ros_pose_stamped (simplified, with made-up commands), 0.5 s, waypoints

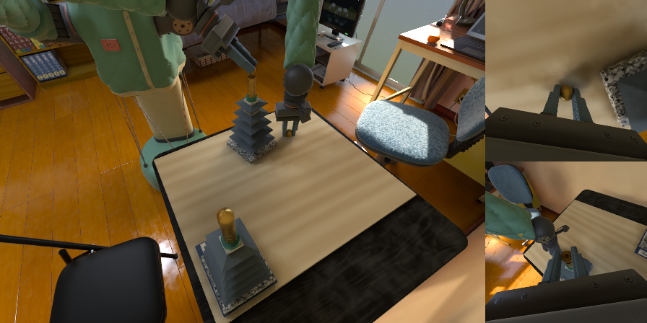R 595 424 1045, 31 67 -67, 91 -42 0, 20. L 579 570 764, 0 0 -100, -17 -99 0, 23. Camera 1132 310 1319, -63 9 -77, 19 98 -4
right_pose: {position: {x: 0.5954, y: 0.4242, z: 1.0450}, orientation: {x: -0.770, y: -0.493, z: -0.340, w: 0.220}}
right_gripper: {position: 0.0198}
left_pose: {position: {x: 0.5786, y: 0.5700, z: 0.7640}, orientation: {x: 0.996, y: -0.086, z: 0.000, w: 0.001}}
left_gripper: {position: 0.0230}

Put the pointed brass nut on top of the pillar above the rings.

right_pose: {position: {x: 0.5954, y: 0.4242, z: 1.0290}, orientation: {x: -0.767, y: -0.497, z: -0.339, w: 0.222}}
right_gripper: {position: 0.0159}
left_pose: {position: {x: 0.5767, y: 0.5601, z: 0.8240}, orientation: {x: 1.000, y: 0.000, z: 0.000, w: 0.002}}
left_gripper: {position: 0.0182}
